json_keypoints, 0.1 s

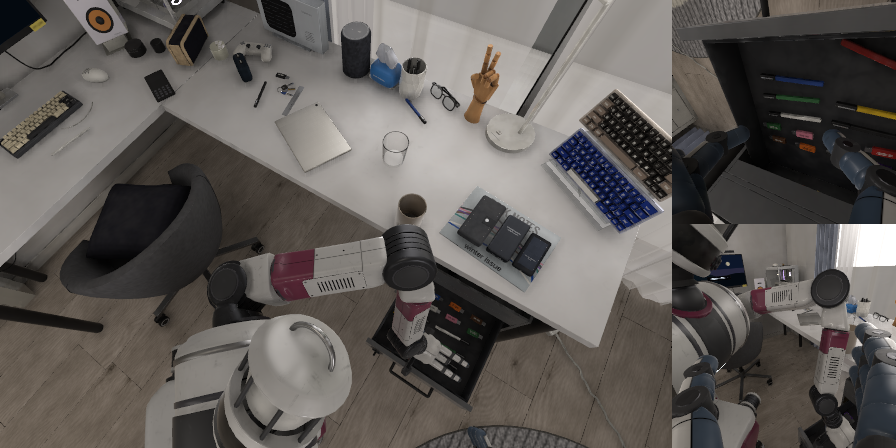R 496 -110 647, -28 96 -7, 96 29 1, 126, tips 0 -75 145, 23 74 147, 0 74 147, -23 74 147. L 646 56 152, 46 -14 -88, -52 76 -39, 70, tips 0 47 144, 23 -102 129, 0 -40 143, -23 -99 132. Camera 410 40 1250, 2 41 -91, 98 -20 -7
{"right": {"points": [530.2, -224.9, 655.9, 426.1, -131.0, 646.8, 566.1, -89.3, 647.8], "thumb": [0.0, -75.3, 145.1], "index": [23.0, 73.6, 146.7], "middle": [0.0, 73.6, 146.7], "ring": [-23.0, 73.6, 146.7]}, "left": {"points": [591.2, 72.5, 257.7, 622.7, 89.9, 134.7, 669.1, 21.3, 169.7], "thumb": [0.0, 47.4, 144.4], "index": [23.0, -102.5, 129.1], "middle": [0.0, -40.2, 142.7], "ring": [-23.0, -99.4, 132.1]}}

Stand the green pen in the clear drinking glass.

{"right": {"points": [530.2, -224.7, 656.0, 426.1, -130.8, 646.9, 566.1, -89.1, 647.9]}, "left": {"points": [606.8, 79.5, 254.0, 640.0, 94.0, 132.7, 672.6, 25.6, 160.2], "thumb": [0.0, 40.4, 138.9], "index": [23.0, -102.8, 128.6], "middle": [0.0, -37.2, 136.7], "ring": [-23.0, -102.4, 129.2]}}
